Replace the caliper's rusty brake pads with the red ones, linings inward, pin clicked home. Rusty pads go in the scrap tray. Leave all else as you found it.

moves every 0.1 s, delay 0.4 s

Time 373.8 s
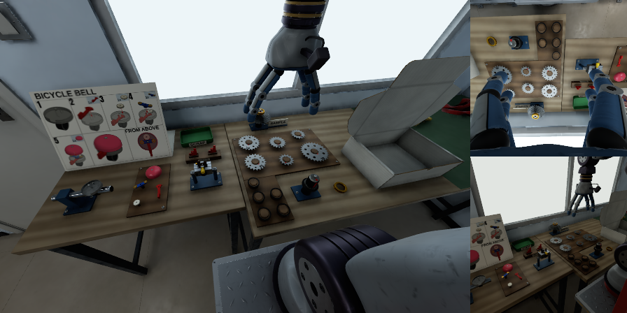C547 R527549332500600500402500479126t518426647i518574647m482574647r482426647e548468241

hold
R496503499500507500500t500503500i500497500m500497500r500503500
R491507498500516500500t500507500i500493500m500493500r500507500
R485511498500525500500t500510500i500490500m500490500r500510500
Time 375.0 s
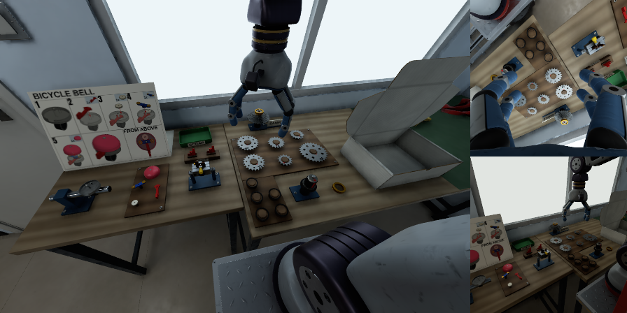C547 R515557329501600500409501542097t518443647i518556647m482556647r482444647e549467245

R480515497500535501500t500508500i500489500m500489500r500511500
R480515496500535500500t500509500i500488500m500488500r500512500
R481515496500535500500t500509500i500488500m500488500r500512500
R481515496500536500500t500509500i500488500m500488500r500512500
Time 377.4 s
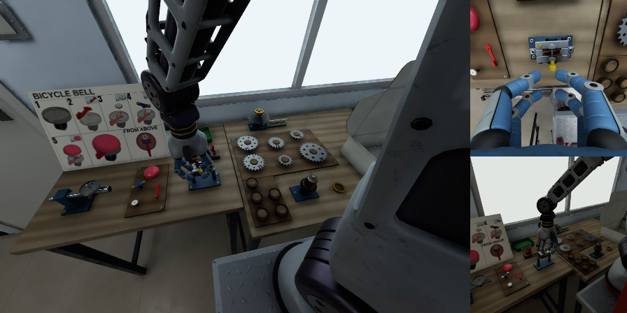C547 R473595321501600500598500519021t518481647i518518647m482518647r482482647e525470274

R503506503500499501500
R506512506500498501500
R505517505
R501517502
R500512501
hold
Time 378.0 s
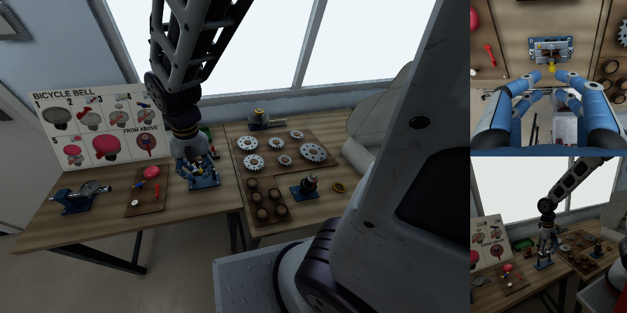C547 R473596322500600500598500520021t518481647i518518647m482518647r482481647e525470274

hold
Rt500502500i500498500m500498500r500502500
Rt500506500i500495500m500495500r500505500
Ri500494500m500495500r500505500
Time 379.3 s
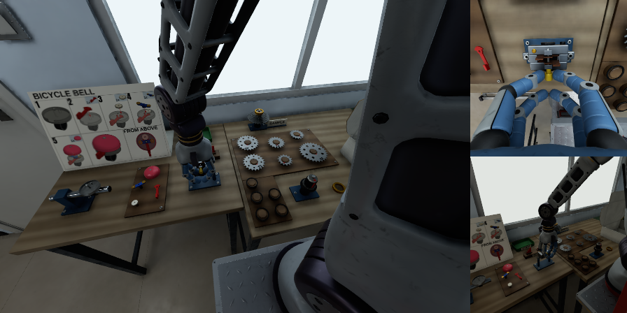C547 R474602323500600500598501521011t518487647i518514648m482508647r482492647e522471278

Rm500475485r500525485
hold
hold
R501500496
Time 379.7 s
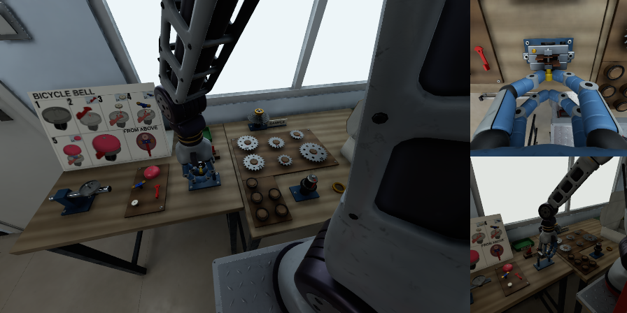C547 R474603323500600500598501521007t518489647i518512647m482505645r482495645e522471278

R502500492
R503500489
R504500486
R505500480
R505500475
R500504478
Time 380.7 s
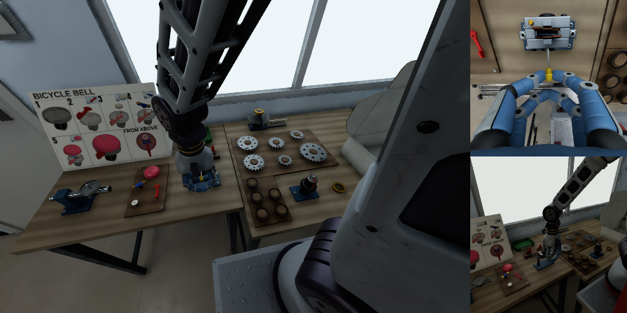C547 R476603315500600500598500521006t519490647i518512647m482505645r482495645e525470273

R480531501
R487529504
R493525506
R498518505
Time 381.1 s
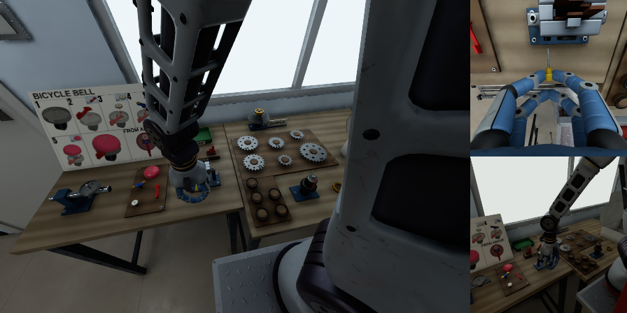C547 R471610310500600500598500521006t519490647i518512647m482505645r482495645e518472276

R499511502
R500505500
R500502500
hold
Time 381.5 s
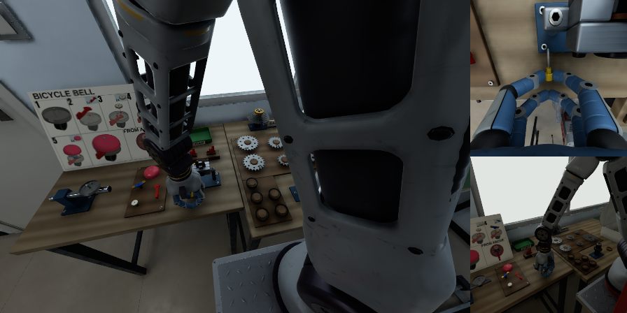C547 R466623312500600500598500521006t519490647i518512647m482505645r482495645e505478284

hold
Rt500516493i500476489m500481490r500519490
Rt500506498i500492497m500493497r500507497
Rt500499500i500500501m500501500r500499500
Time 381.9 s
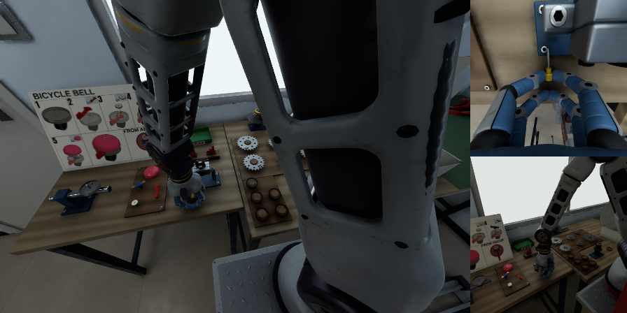C547 R465625312499600500598501521006t519490647i518512647m482505645r482495645e503480286

Ri500501500
hold
Rt500500499i500501499m500500499r500500499
Rt500498500i500503500m500502500r500498500
Rt500493499i500507500m500508500r500492500
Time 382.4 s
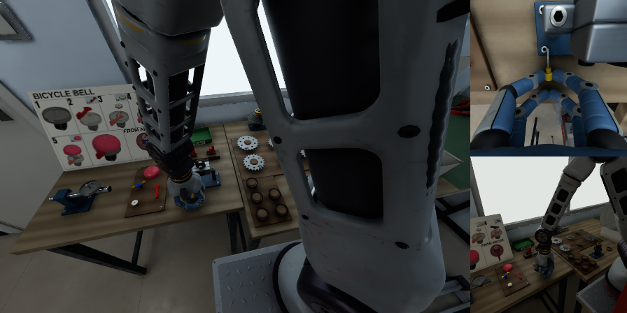C547 R465625312499600500598501521009t519488647i518513647m482507646r482493646e503480286

Rt500492500i500509500m500510501r500490501
Rt500493500
Rt500499500i500507500m500505501r500495501
Rt500501500
Rt500502500i500498500
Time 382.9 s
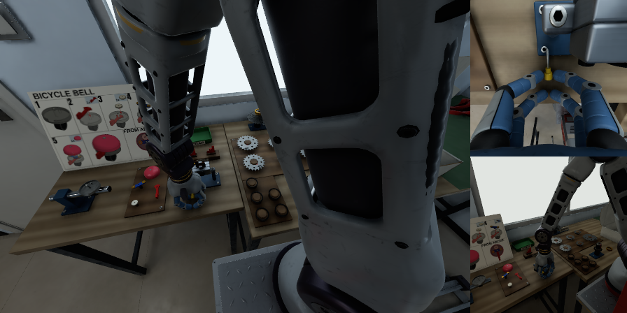C547 R465625312499600500598501521017t519483646i518516646m482511645r482489645e503480286

Rt500506498i500490498m500492497r500508497
Rt500513495i500479493m500481492r500519492
Rt500500501i500498501m500502501r500498501
R500499500t500495502r500492503
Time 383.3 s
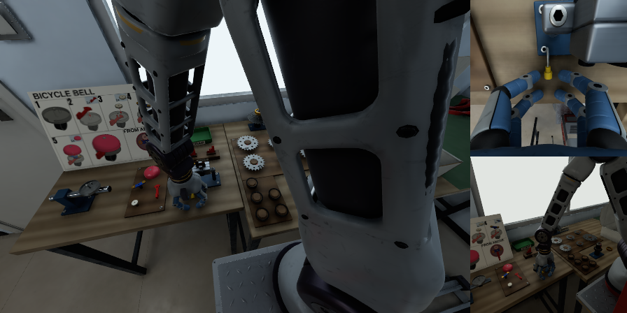C547 R465626312499600500598501521027t519480646i518523646m482517646r482483646e503480286

R500492500t500493503i500508504
R500484500i500504501
R500471500t500499500
R500463500500498500500t500503500i500497500m500498500r500502500
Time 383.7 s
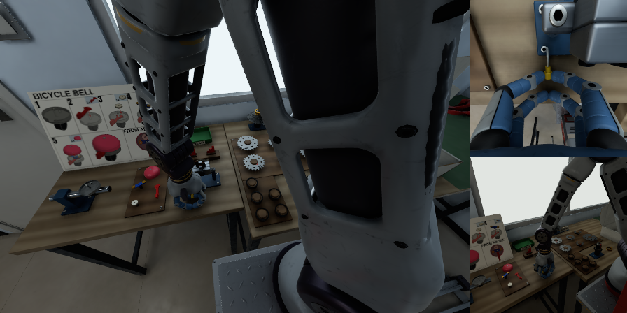C547 R465626312499600500598501521011t519486645i518513645m482510644r482490644e503480286

R500459500500486500500t500504499i500496499m500496499r500503499
R500461500500473500500t500510496i500487495m500487495r500512495
R501463500500465500500t500502500i500498500m500499500r500502500
R501466501500461500500t500505499i500493498m500493498r500507498
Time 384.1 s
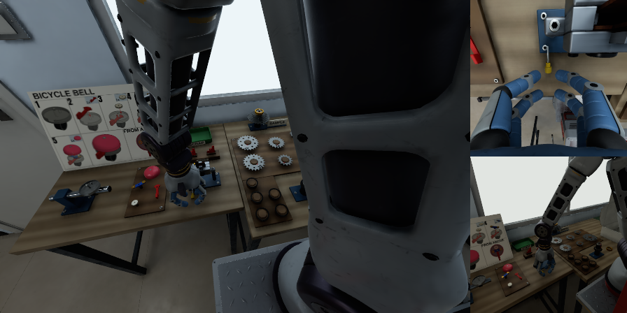C547 R465617312499600500598501522022t519481647i518519647m482518647r482482647e508477282

R504471506500459499500t500497502i500504503m500505503r500496503
R508477512500458500500
R514486522500459500500m500505502
R520493530500459500500i500502500
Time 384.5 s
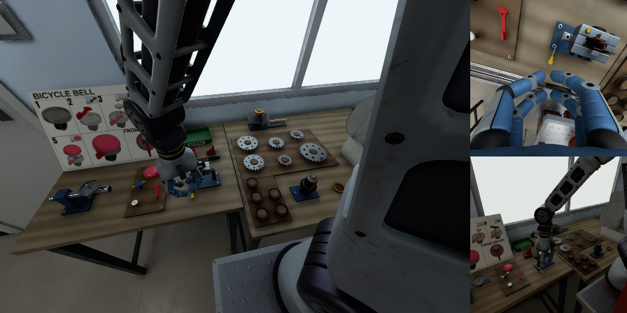C547 R466601312499600500582501558008t519487645i518511645m482511645r482489645e519471274

R523499537500459500500r500499500
R523501537500461500500
R519502530500469500500
R514501521501478500500
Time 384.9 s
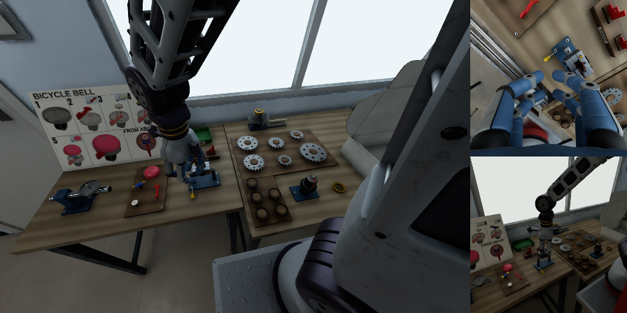C547 R470592319499600500535500594012t519485647i518514647m482514647r482486647e526469272

R507500511501488500500
R502500504
hold
hold
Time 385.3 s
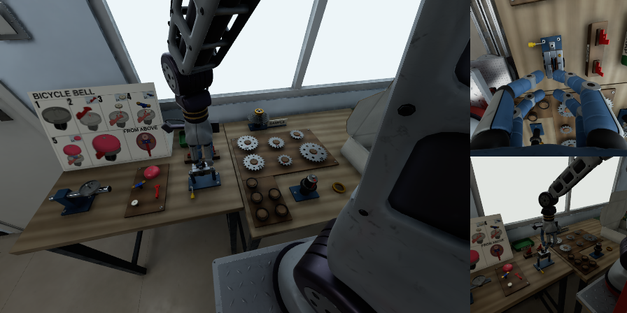C547 R478592331499600499489501599013t519485647i518514646m482515647r482486647e527470277

hold
hold
hold
R500507500
R500514500500499499500
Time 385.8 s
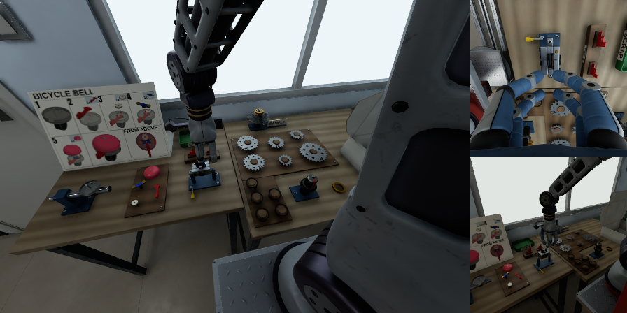C547 R480592335499600500479500598013t519485647i518514646m482515647r482485647e527470278

R500517500
R500514500
R500509500
hold
hold
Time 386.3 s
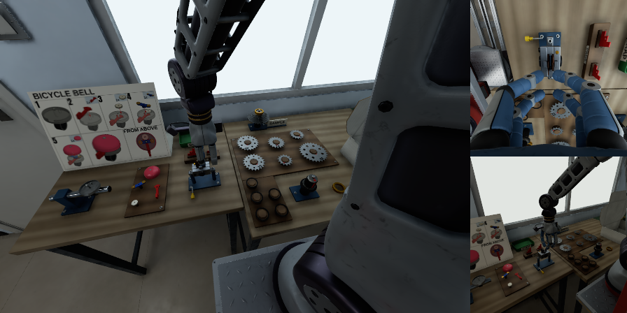C547 R480596334500600499478501598013t519485647i518514646m482515647r482485647e526471279

Rt500502500i500499500m500497500r500502500
Rt500505500i500496500m500494500r500505500
Rt500505500r500505500
Rt500505500i500496500m500494499r500505500
Rt500505500i500495500m500494499r500505500
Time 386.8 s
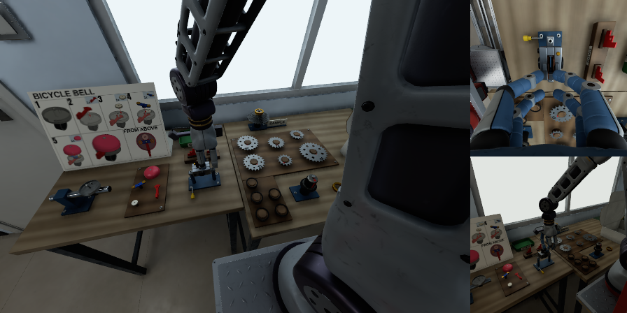C547 R480599334500600500478500598013t519485647i518514646m482515647r482485647e524472282

Rt500505500m500495500r500505500
Rt500504500i500495500r500505500
Rt500503498i500495498m500496498r500505497
Rt500509495i500486493m500487493r500514493
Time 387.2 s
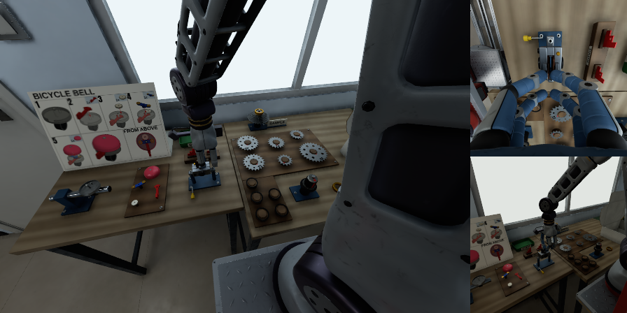C547 R480599334500600500478500598003t519491647i518510646m482508647r482491647e524472282

Rt500515491i500478487m500478487r500522487
Rt500516491i500477487m500477486r500524486
R500499500t500516491
R500491500
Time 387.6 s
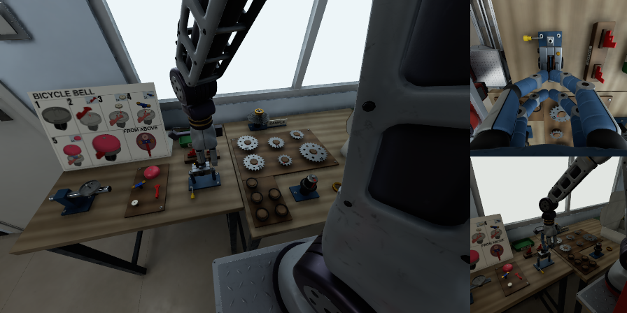C547 R480599334500600500478500598000t519494647i518508647m482506647r482493647e524472281

R500482500
R500475500
R500473501
R499476508502500500500
R496484520504500501500
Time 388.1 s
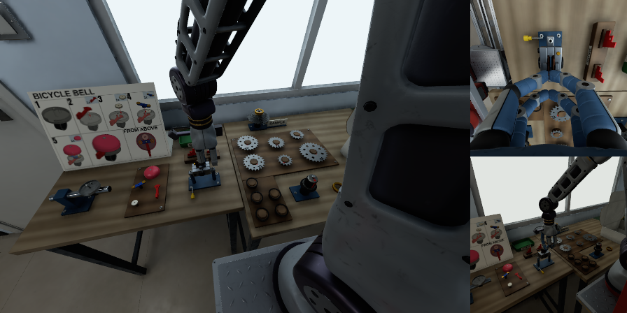C547 R480598334500600500478501598000t519495646i518507646m482505646r482495646e524472281

R493497537506500501500
R491508551509500502500
R490513557510500502500
R490513559511500502500
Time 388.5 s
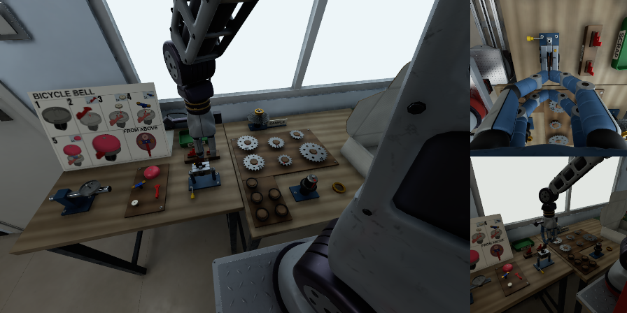C547 R480589335500600500478500598000t519495646i518507646m482505646r482495646e529470276

R489514559511500502500
R489515559511500503500
R490517557510500503500
R491521554510500502500
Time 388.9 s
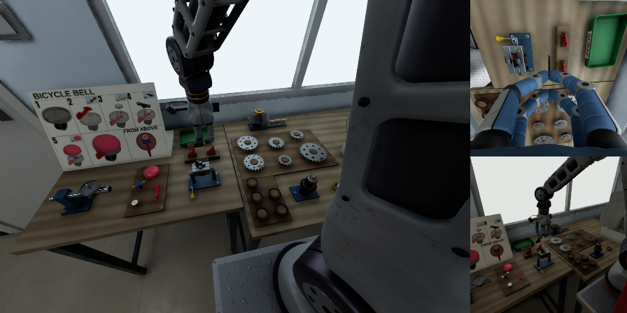C547 R476588352498599510478490597000t519495646i518507646m482505646r482495646e524473285

R491524549509500502500
R491526544507500502500
R494522535505500501500
R496517524504500501500
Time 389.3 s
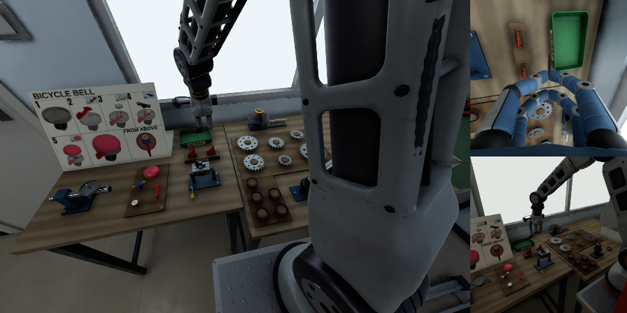C547 R471595380494597525479474594000t519495646i518507646m482505646r482495646e517480299

R498508512
R499503504
R500500500501500500500
hold
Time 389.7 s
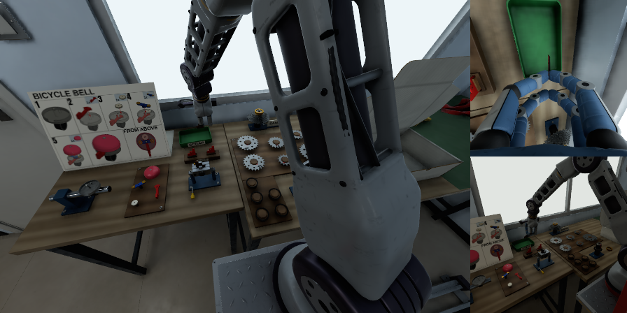C547 R468605398492594534480465591000t519495646i518507646m482505646r482495646e511489312

hold
hold
R500508499
R500517498
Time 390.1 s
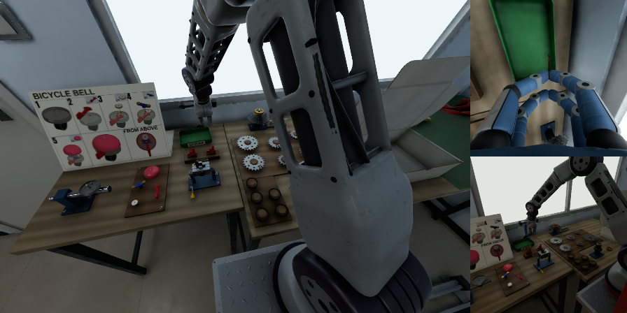C547 R467607402492593536480463591000t519495646i518507646m482505646r482495646e510491314

R500522498
R500520499
R500516499
R501510499
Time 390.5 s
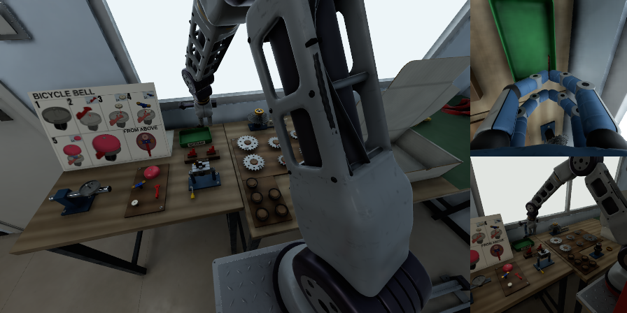C547 R467608401492593537480462590000t519495646i518507646m482505646r482495646e510491315

R500505500
hold
hold
hold
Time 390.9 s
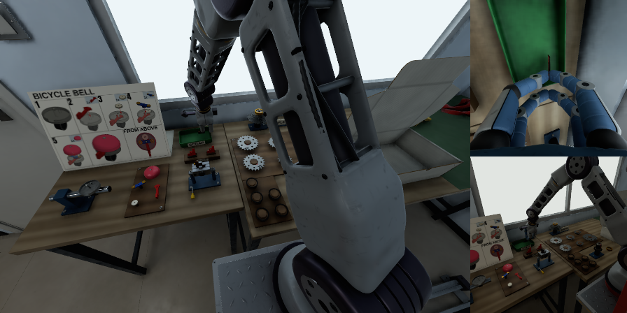C547 R467616401492593537480463590000t519495646i518507646m482505646r482495646e508494318

Rt500508496i500488494m500488494r500512494
Rt500501500i500499500m500499500r500501500
Rt500499500i500501500m500501500r500499500
hold
Rt500499499i500500499m500500499r500500499
Ri500501499m500501499r500499499
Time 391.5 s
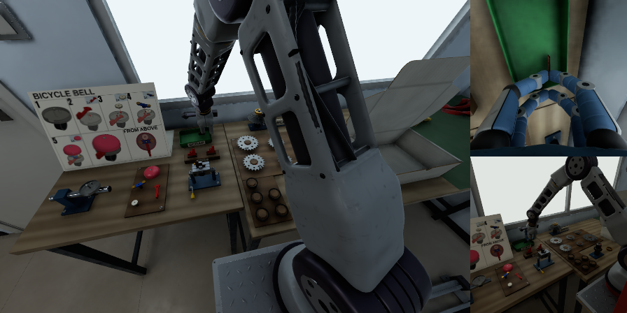C547 R467617401492593537480462590000t519494646i518507646m482505646r482494646e508495318

Rt500495500i500505500m500504500r500496500
Rt500492500i500507500m500507500r500494500
Rt500494501i500505501m500506501
Rm500505501r500496501
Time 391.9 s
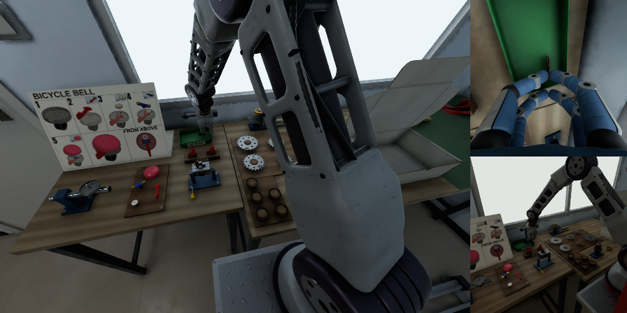C547 R467617401492593537480462590001t519492646i518509646m482507646r482492646e508495318

R501496498
R501488495
R502481489499500500500r500499500
R502479483497500499500
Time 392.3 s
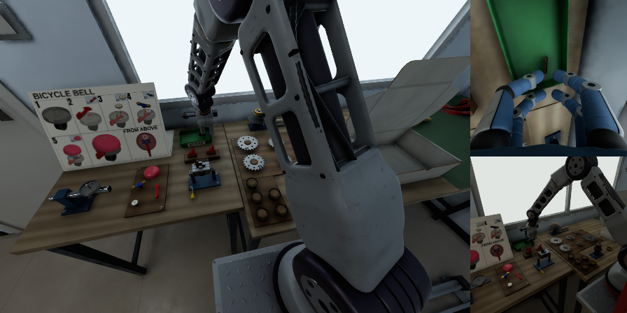C547 R467617401492593537480462590013t519486646i518515646m482513646r482487646e508495318

R502477472494500499500
R502474461491500498500
R503470453490500498500
R504470450489500497500
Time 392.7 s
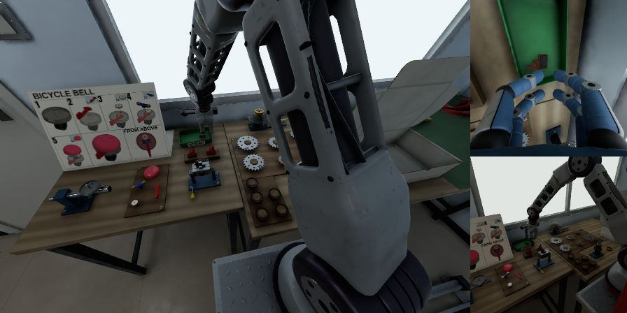C547 R468612398492593536480463591014t519485647i518515647m482515647r482485647e509492315

R504472449488500497500
R504476449489500498500
R504483448490500498500
R504490448491500498500
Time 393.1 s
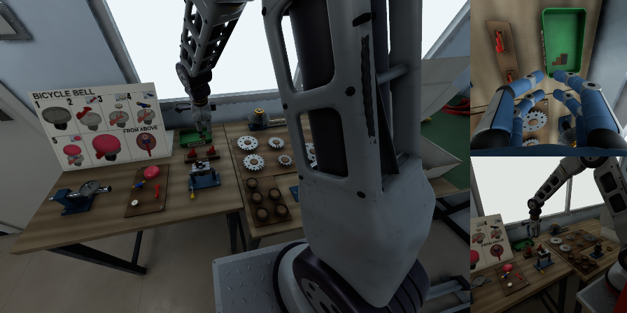C547 R469602383494596526479473594014t519485647i518515647m482515647r482485647e513483304

R504497449492500498500
R504501449493500499500
R504503456494500499500
R503502467495501499500
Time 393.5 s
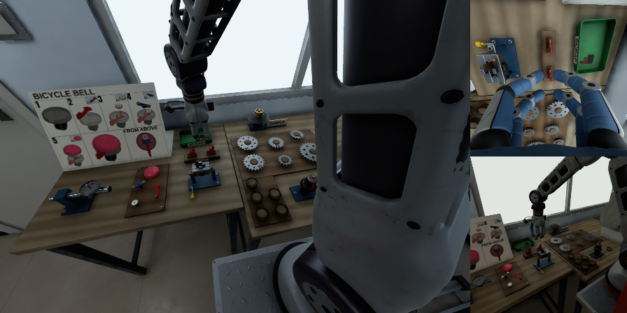C547 R471592359498599511478489597014t519485647i518515647m482515647r482485647e519476291

R502501480
hold
R500500498
hold
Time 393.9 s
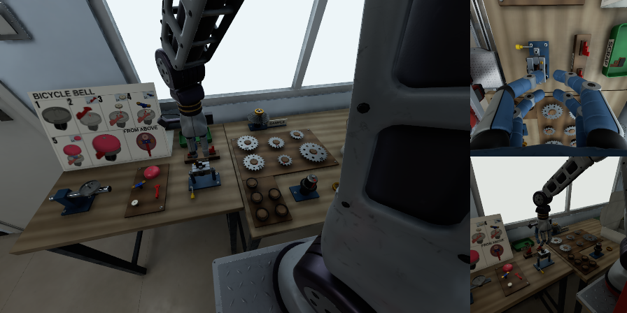C547 R473592339500600502478498598014t519485647i518515647m482515647r482485647e523472282

hold
hold
hold
hold
R500507501
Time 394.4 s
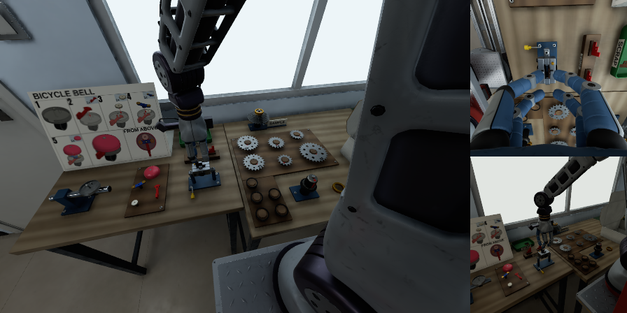C547 R474592335500600500479500598014t519485647i518515647m482515647r482485647e524471280

R500514501
R500517500
R500514500500499500500
R499509500
hold
R500500500
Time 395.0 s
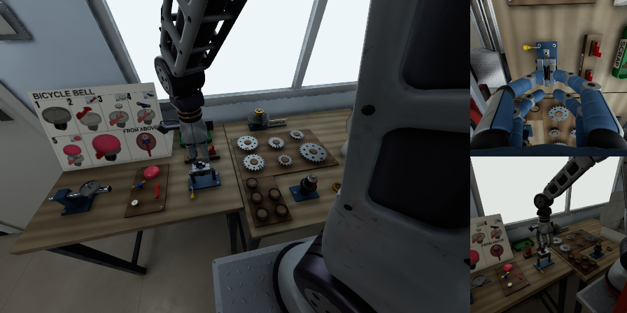C547 R474594335500600500479500598014t519485647i518515647m482515647r482485647e522472281

Rt500502500i500498500m500498500r500502500
Rt500505500i500495500m500495500r500505500
Rt500505500i500495500m500495500r500505500
Rt500505500i500495500m500495500r500505500
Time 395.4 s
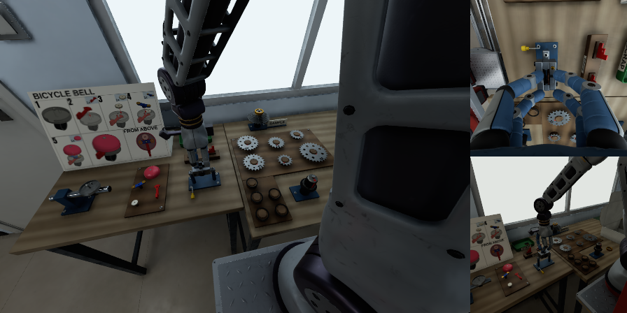C547 R473599335500600500478500598014t519485647i518515647m482515647r482485647e520473283

Rt500505500i500494500m500494500r500506500
Rt500505500i500495500m500494500r500505500
Rt500501499i500498499m500498499r500502499
Rt500506496i500490495m500491495r500509495
Rt500513493i500481490m500482490r500518490
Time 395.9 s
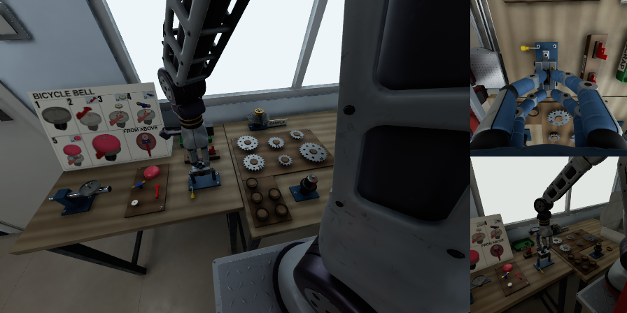C547 R473599335500600500478500598005t519490647i518511647m482511647r482489647e520473283

Rt500517491i500476487m500477487r500523487
Ri500477487
R500499500
R500491500
